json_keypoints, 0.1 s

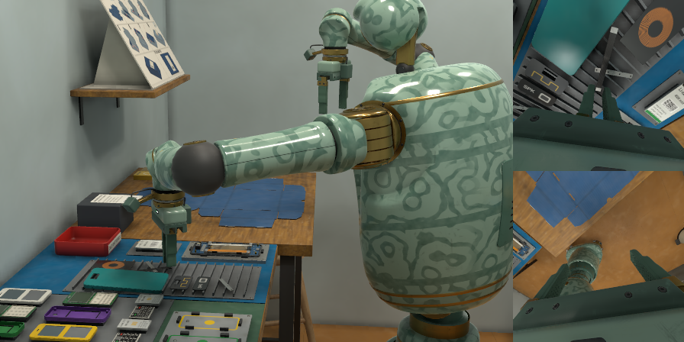R 394 -267 292, 0 0 -100, 0 -100 0, 110. L 494 307 27, 0 0 -100, 80 -60 1, 16. Base. Camera -394 1418 548, 51 -83 -23, -85 -52 1
{"right": {"points": [393.9, -267.3, 412.4, 393.8, -202.2, 292.4, 393.7, -332.2, 292.3]}, "left": {"points": [493.4, 307.6, 147.3, 508.3, 296.6, 27.4, 479.7, 317.9, 27.2]}, "base": [0.0, 0.0, 0.000]}

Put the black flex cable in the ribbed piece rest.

{"right": {"points": [393.8, -267.2, 412.3, 393.6, -202.1, 292.4, 393.6, -332.1, 292.3]}, "left": {"points": [493.2, 307.9, 139.8, 508.7, 296.6, 20.0, 480.1, 317.9, 19.6]}, "base": [0.0, 0.1, 0.000]}
